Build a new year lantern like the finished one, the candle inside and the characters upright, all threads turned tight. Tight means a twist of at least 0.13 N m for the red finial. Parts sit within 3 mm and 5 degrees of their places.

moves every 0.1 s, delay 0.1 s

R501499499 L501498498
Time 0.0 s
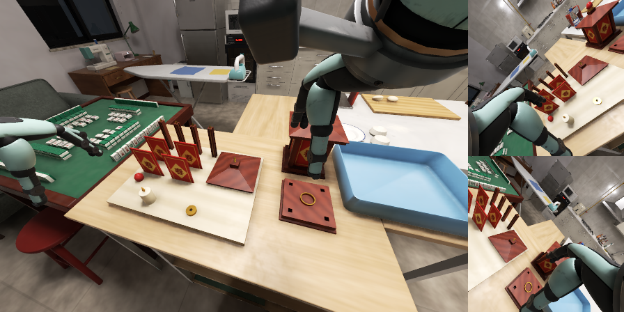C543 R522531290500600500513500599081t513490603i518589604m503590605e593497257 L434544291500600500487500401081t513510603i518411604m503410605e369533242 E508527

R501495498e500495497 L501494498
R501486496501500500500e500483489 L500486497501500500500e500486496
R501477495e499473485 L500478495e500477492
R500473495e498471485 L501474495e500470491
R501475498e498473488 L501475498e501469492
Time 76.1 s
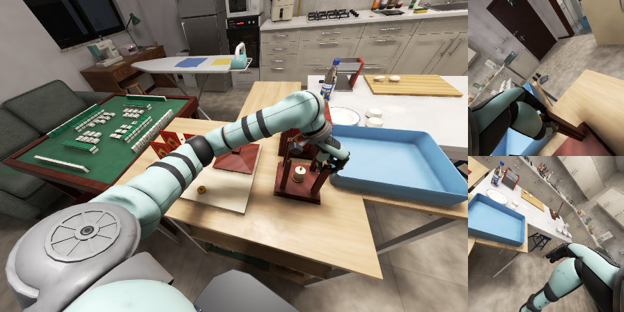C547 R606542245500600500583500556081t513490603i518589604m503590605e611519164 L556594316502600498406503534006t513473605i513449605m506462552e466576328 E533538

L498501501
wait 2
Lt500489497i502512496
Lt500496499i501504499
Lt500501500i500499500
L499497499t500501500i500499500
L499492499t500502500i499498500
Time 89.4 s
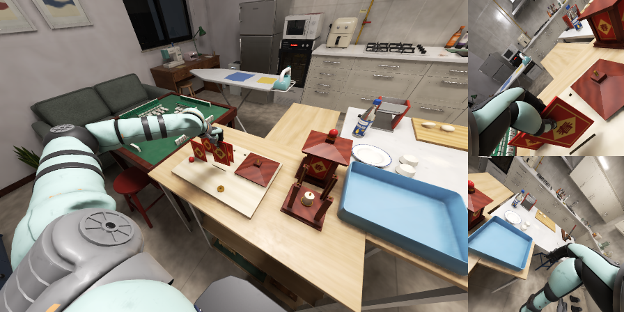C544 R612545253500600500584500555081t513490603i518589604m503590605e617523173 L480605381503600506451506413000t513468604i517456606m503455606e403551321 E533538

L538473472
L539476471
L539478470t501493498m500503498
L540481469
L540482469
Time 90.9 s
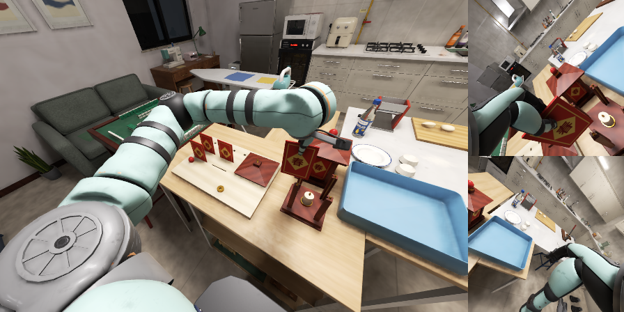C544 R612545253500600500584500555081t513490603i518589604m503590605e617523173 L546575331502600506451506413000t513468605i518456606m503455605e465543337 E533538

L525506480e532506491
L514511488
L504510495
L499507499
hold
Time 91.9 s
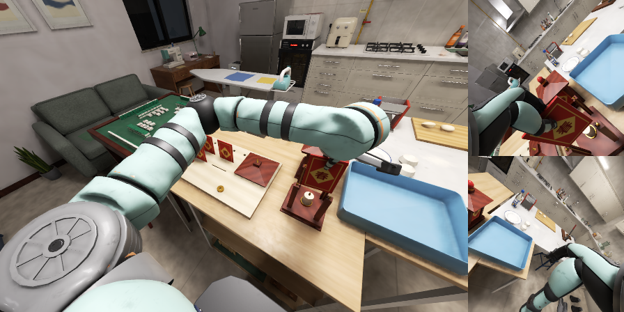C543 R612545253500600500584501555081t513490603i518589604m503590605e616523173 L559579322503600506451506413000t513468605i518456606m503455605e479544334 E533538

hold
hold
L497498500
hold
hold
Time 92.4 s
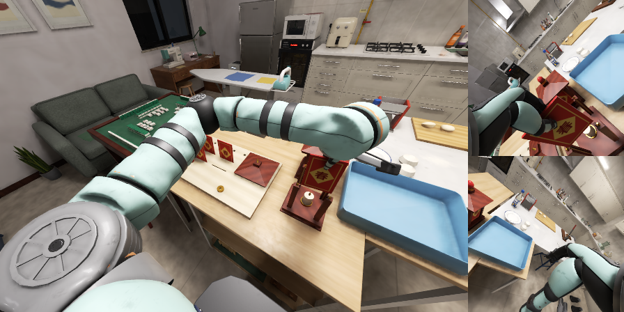C543 R612545253500600500584501555081t513490603i518589604m503590605e617523173 L558579322503600506451506413000t513468605i518456606m503455605e479544334 E533538

L498499500
L498499500500499500500
Lt499492498
L499499499500502501500
L499501498500506503500
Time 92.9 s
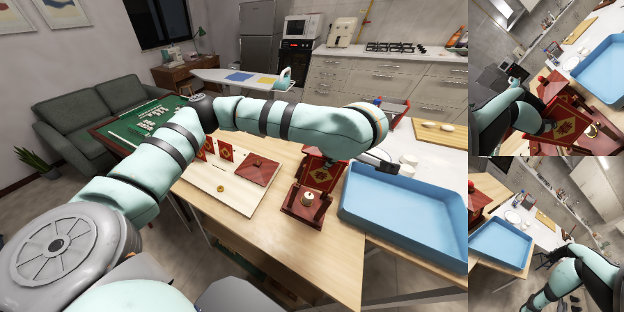C543 R612545253500600500584501555081t513490603i518589604m503590605e617523173 L558579322503600505452506413000t513468605i518456606m503455605e479544334 E533538

L499502498501507503500
L499502499
L499503499
L499502499500501500500
L498501500
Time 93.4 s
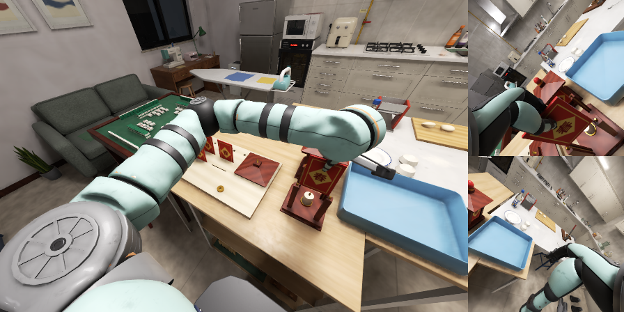C543 R612545253500600500584501555081t513490603i518589604m503590605e617523173 L558581322500600506445505417000t513468605i518455606m503455605e479546334 E533538

hold
hold
L499498499
hold
hold
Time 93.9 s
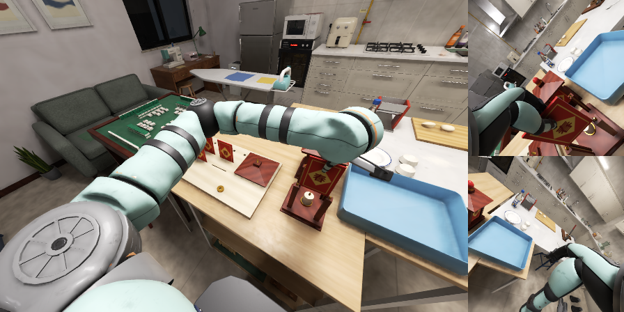C543 R612545253500600500584501555081t513490603i518589604m503590605e617523173 L558582322500600506444505417000t513468605i518455606m503455605e479547334 E533538

hold
L499498499499499501500
L499498499498499502500
L499499499
Lt501492497
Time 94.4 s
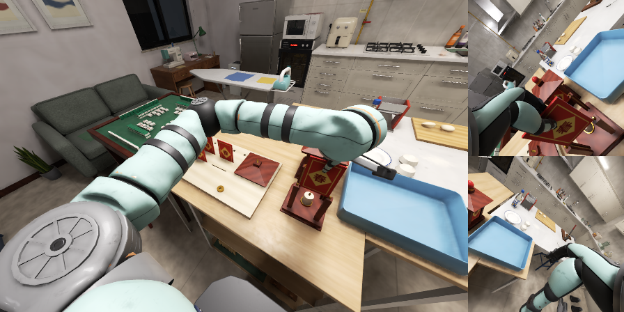C543 R612545253500600500584501555081t513490603i518589604m503590605e617523173 L558582321498600505445503417000t513468605i518455606m503455605e479546334 E533538

hold
hold
hold
hold
hold
L498499501500500501500
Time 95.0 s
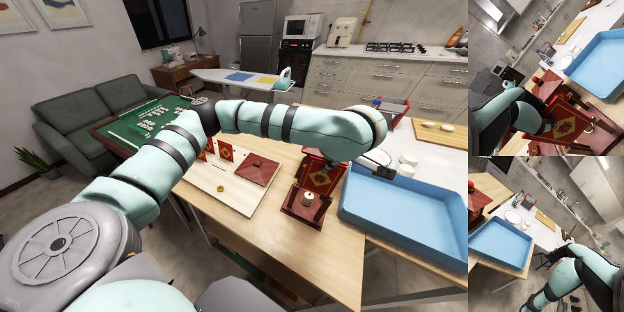C543 R612545253500600500584501555081t513490603i518589604m503590605e617523173 L559582321498600504445503417000t513468605i518455606m503455605e480546334 E533538

L498501501
L499502500
L499503499
L498502499
L498501499
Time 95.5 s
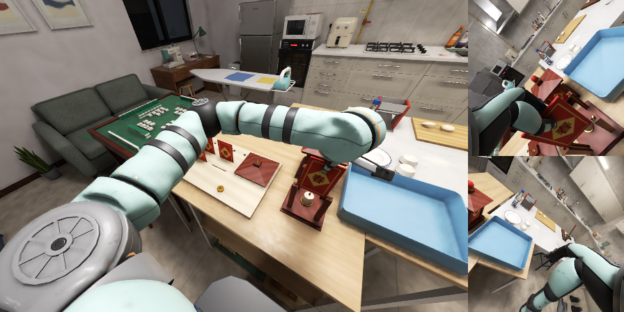C543 R612545253500600500584501555081t513490603i518589604m503590605e617523173 L559584322497600504445502417000t513468605i518455606m503455605e480547333 E533538

hold
hold
hold
L498493500
L498489500
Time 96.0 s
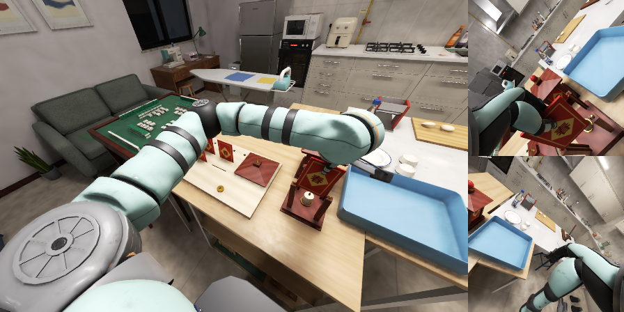C543 R612545253500600500584501555081t513490603i518589604m503590605e617523173 L558584322497600504445502417000t513468605i518455606m503455605e480547334 E533538

L499491500
L499494499
hold
hold
L498498500
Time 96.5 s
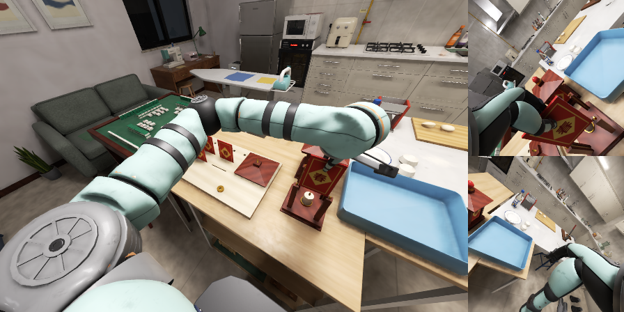C543 R612545253500600500584501555081t513490603i518589604m503590605e617523173 L559581321497600504445502417000t513468605i518455606m503455605e480545333 E533538

hold
hold
hold
L498498500500501498500
L498497500501502497500
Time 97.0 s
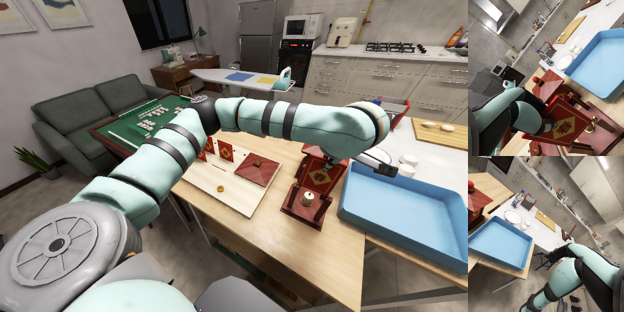C543 R612545253500600500584501555081t513490603i518589604m503590605e617523173 L558581322497600504445502417000t513468605i518455606m503455605e480545333 E533538

L498499500
L498502499
L498502499
hold
L499499500
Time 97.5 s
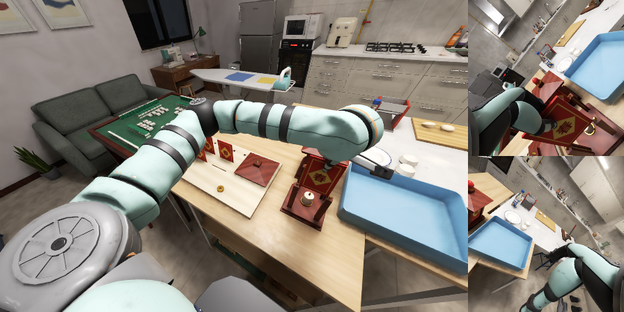C543 R612545253500600500584501555081t513490603i518589604m503590605e617523173 L558582322500600505443504418000t513468605i518455606m503455605e479546334 E533538

hold
hold
hold
hold
L498499499499501500500
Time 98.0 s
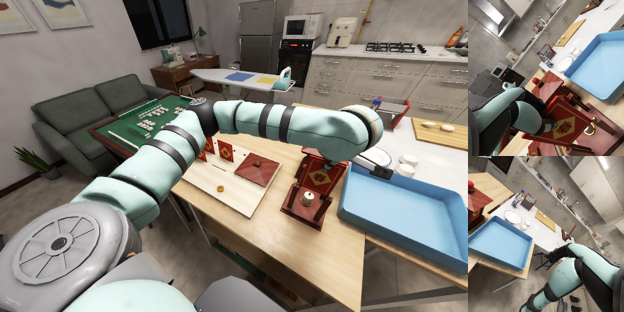C543 R612545253500600500584501555081t513490603i518589604m503590605e617523173 L558582322499600505443504418000t513468605i518455606m503455605e479547334 E533538

hold
L498499499499501500500
hold
hold
hold
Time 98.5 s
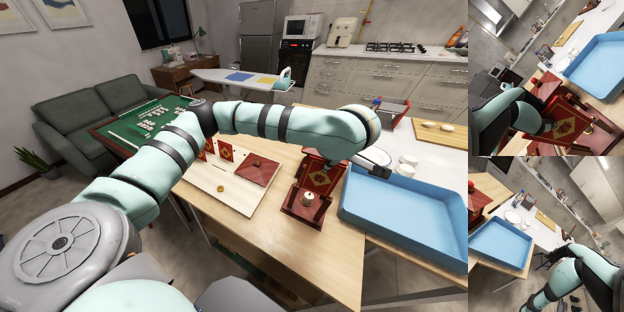C543 R612545253500600500584501555081t513490603i518589604m503590605e617523173 L558582321499600504442503418000t513468605i518455606m503455605e478547334 E533538

hold
hold
L499499499501499500500
L499500499
L498502499
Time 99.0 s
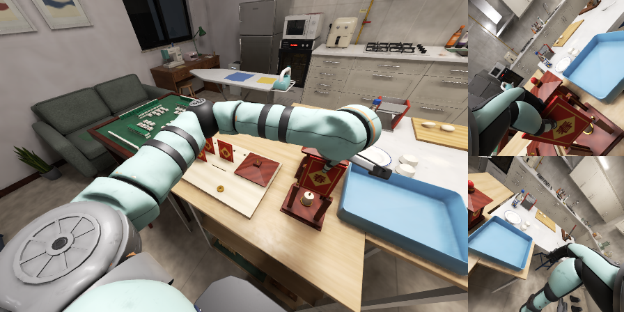C543 R612545253500600500584501555081t513490603i518589604m503590605e617523173 L558582321499600504443503418000t513468605i518455606m503455605e478547334 E533538

L498503500
L498502500
L499501499
L499500499
hold
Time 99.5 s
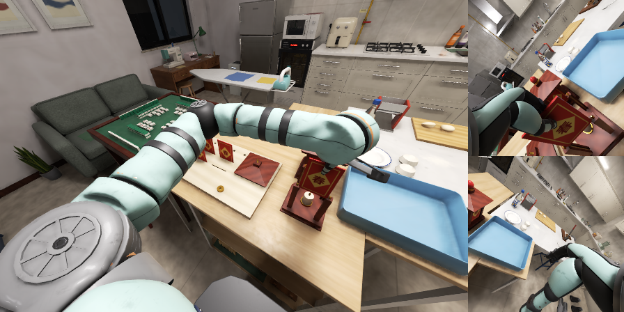C543 R612545253500600500584501555081t513490603i518589604m503590605e617523173 L558584321499600505443503418000t513468605i518455606m503455605e479548334 E533538

hold
L498504500
L498511500e500514500
L499514500
L499515500500500499500
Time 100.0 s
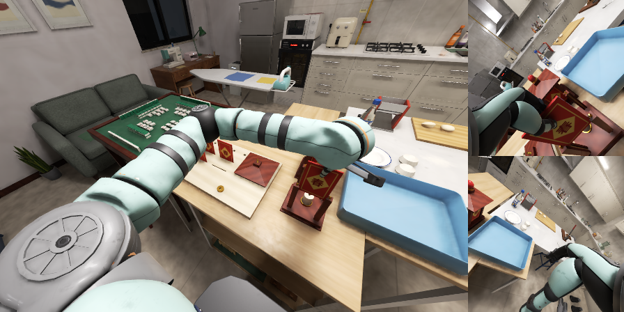C543 R612545253500600500584501555081t513490603i518589604m503590605e617523173 L558588321499600505443503418000t513468605i518455606m503455605e478551334 E533538

L498516499
L498516499t499492497
L498516500
L498516500
L499515500
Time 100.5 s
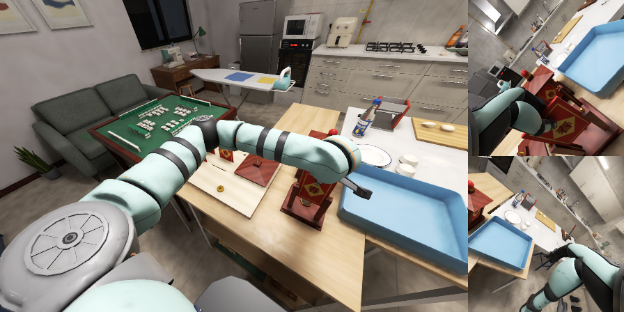C543 R612545253500600500584500555081t513490603i518589604m503590605e617523173 L558598321500600504443503418000t513468604i518455606m503455605e478558334 E533538

L499516499
L499514499
L498510499
L498505500
hold
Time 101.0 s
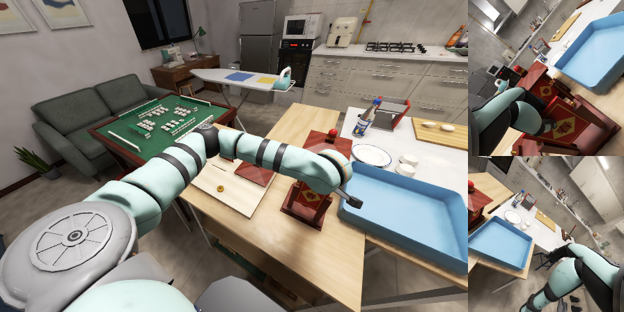C544 R612545253500600500584501555081t513490603i518589604m503590605e616523173 L558606321500600505443504418000t513468604i518455606m503455605e477563333 E533538

hold
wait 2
L499503499
L499509499
L498512500500499500500
L498513500
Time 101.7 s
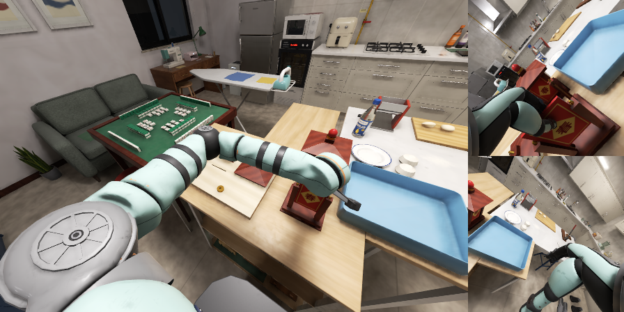C543 R612545253500600500584501555081t513490603i518589604m503590605e617523173 L558608321500600504443504418000t513468604i518455606m503455605e477565333 E533538

L499514499
L499514499
L499511499
L498509500
L498505500
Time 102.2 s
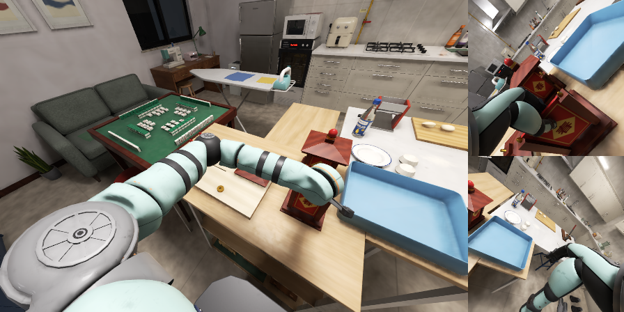C544 R612545253500600500584501555081t513490603i518589604m503590605e617523173 L559616321500600504444503417000t513468604i518455606m503455605e477570332 E533538

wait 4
Lt500496499i500503499m500502499
Lt501500500i500501500m500501500
Lt500501500i500499500m500499500
L499497500t500502500i500498500m500498500
L499491500t500502500i500497500m500497500
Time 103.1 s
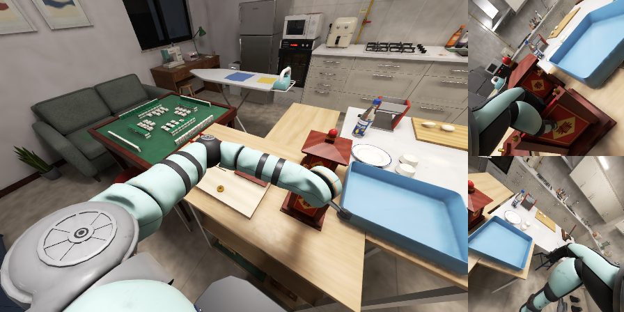C543 R612545253500600500584501555081t513490603i518589604m503590605e617523173 L558618321500600504444503417002t513470605i518455606m503455605e477571331 E533538

L498484500t500503500i500497500m500497500
L494475503t500508500i500490500m500491500
L489468509500499500500t500512500i500487500m500487500
L481466518t500509500
L473470526500499500500
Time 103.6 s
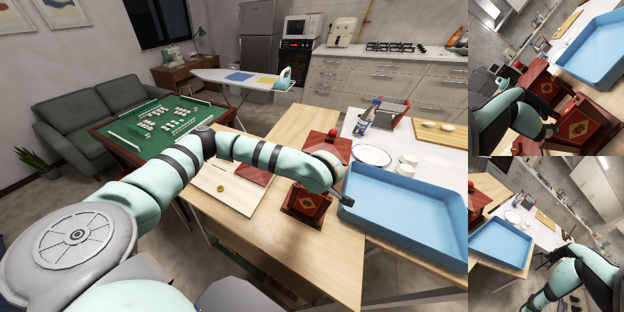C543 R612545253500600500584501555081t513490603i518589604m503590605e616523173 L555606325500600504444503417022t513478605i518444606m503444605e475565334 E533538

L467478532
L464486535500499499500t500501500
L462492536
L462496536501498500500
L463499536
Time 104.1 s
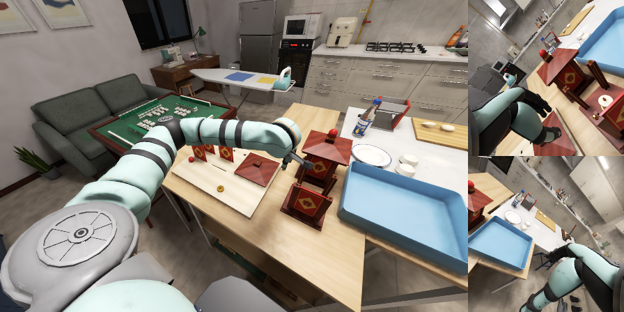C544 R612545253500600500583501555081t513490603i518589604m503590605e617523173 L537597343501600504446504416030t513482605i518440606m503439605e453559338 E533538

L463502536500499500500
L463503536
L463504537500499499500
L463505537501498499500
L463505536
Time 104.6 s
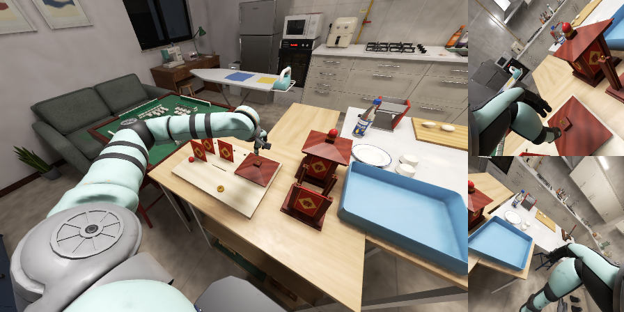C544 R612545253500600500583501555081t513490603i518589604m503590605e617523173 L517599364502600505448505415030t513482605i518440606m503439605e431558335 E533538

L463504535500499500500
L463505536500499500500
L464506536501498499500
L464507535
L464508534
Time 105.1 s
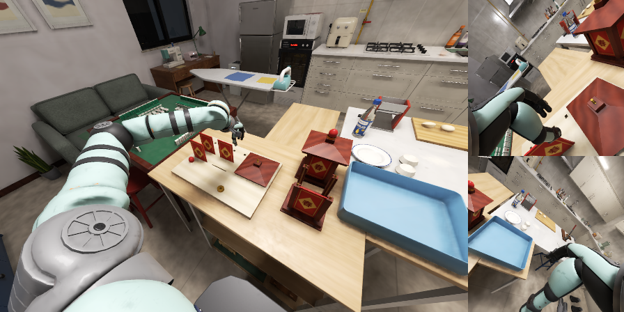C544 R612545253500600500583500555081t513490603i518589604m503590605e617523173 L497603385503600505450506414030t513482605i518440606m503439605e418556330 E533538

L467510532501499500500
L473511526
L480511519500499500500
L489510509
L497508502
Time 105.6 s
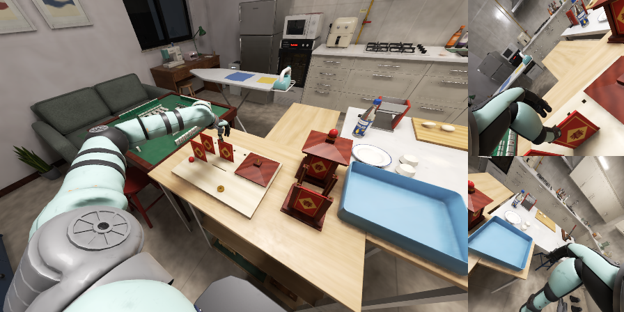C544 R612545253500600500584500555081t513490603i518589604m503590605e617523172 L483610400503600505451506413030t513482605i518440606m503439605e415558328 E533538

L500504499
hold
hold
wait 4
L501498499
hold
